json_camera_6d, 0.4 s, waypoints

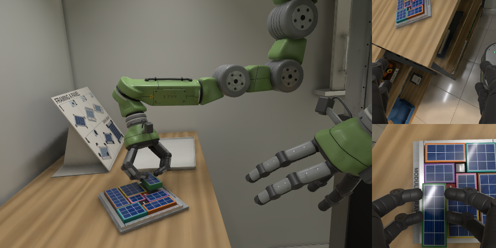R -93 147 720, 28 94 -17, -85 16 -50, 26, tips 18 -21 131, 18 21 130, -18 23 131, -18 -23 131. L 171 108 430, -49 66 57, 85 21 48, 126, tips 18 74 147, 18 -74 147, -18 -74 147, -18 74 147. Base. Camera 350, -5 -97 -23
{"right": {"position": [-0.093, 0.147, 0.720], "rotation": [0.444, -0.290, -0.848, -0.851, 0.162, -0.500], "gripper": 0.026, "thumb": [0.018, -0.021, 0.131], "index": [0.018, 0.021, 0.130], "middle": [-0.018, 0.023, 0.131], "ring": [-0.018, -0.023, 0.131]}, "left": {"position": [0.171, 0.108, 0.430], "rotation": [-0.192, -0.723, 0.664, 0.851, 0.215, 0.479], "gripper": 0.126, "thumb": [0.018, 0.074, 0.147], "index": [0.018, -0.074, 0.147], "middle": [-0.018, -0.074, 0.147], "ring": [-0.018, 0.074, 0.147]}, "base": [0.000, 0.000, 0.000]}

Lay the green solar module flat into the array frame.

{"right": {"position": [-0.093, 0.158, 0.722], "rotation": [0.445, -0.288, -0.848, -0.842, 0.186, -0.506], "gripper": 0.027, "thumb": [0.018, -0.021, 0.130], "index": [0.018, 0.022, 0.131], "middle": [-0.018, 0.016, 0.128], "ring": [-0.018, -0.016, 0.127]}, "left": {"position": [0.171, 0.109, 0.430], "rotation": [-0.191, -0.723, 0.664, 0.851, 0.215, 0.479], "gripper": 0.126, "thumb": [0.018, 0.074, 0.147], "index": [0.018, -0.074, 0.147], "middle": [-0.018, -0.074, 0.147], "ring": [-0.018, 0.074, 0.147]}, "base": [0.000, 0.000, 0.000]}
